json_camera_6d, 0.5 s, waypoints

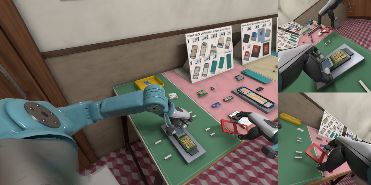R 384 140 496, -18 45 88, 18 -86 48, 45, tips 15 17 124, 21 76 126, 5 77 126. L 161 158 513, 8 84 54, -89 30 -34, 23, tips 16 -20 107, 17 -72 108, 6 -45 63. Base. Camera 490, 0 -75 -66
{"right": {"position": [0.384, 0.140, 0.496], "rotation": [-0.968, -0.239, -0.073, 0.177, -0.861, 0.476], "gripper": 0.045, "thumb": [0.015, 0.017, 0.124], "index": [0.021, 0.076, 0.126], "middle": [0.005, 0.077, 0.126]}, "left": {"position": [0.161, 0.158, 0.513], "rotation": [0.450, 0.451, -0.771, -0.890, 0.301, -0.343], "gripper": 0.023, "thumb": [0.016, -0.020, 0.107], "index": [0.017, -0.072, 0.108], "middle": [0.006, -0.045, 0.063]}, "base": [0.000, 0.000, 0.000]}

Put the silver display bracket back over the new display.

{"right": {"position": [0.384, 0.139, 0.496], "rotation": [-0.968, -0.239, -0.073, 0.177, -0.861, 0.476], "gripper": 0.030, "thumb": [0.016, 0.034, 0.121], "index": [0.020, 0.065, 0.124], "middle": [0.005, 0.070, 0.124]}, "left": {"position": [0.161, 0.164, 0.516], "rotation": [0.450, 0.451, -0.771, -0.890, 0.301, -0.343], "gripper": 0.008, "thumb": [0.016, -0.025, 0.105], "index": [0.018, -0.067, 0.106], "middle": [0.006, -0.045, 0.063]}, "base": [0.000, 0.000, 0.000]}
